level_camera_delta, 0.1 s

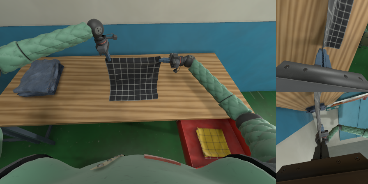R 158 539 654, -100 -8 -3, 3 0 -100, 2. L -197 523 644, 16 99 0, 2 0 -100, 2. Base. Head 0 54. Camera 1584, 0 82 58, 100 0 0

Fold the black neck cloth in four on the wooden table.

R499521522500501498498 L499521522500500500498 B500500500 E500500
